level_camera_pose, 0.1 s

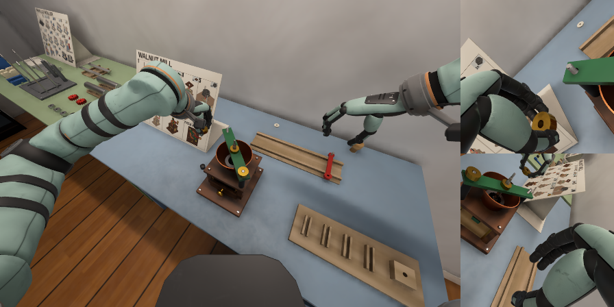R 247 254 239, 1 100 1, -77 1 64, 38, tips 12 14 104, 18 64 105, 4 64 105. L -80 328 339, -1 100 0, -39 0 -92, 19, tips 13 -23 104, 18 -54 105, 4 -55 106. Base. Head 0 43. Camera 515, 0 80 60, 100 0 0
R562563310501600501423501564038t500500500i500500500m500500500 L480582335499600500461500408019t500500500i500500500m500500500 B500500500 E500500

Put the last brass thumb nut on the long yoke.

R562563310501600500423501564038i500500499 L491577336499600500469499405004t500487496i499506498m500507497
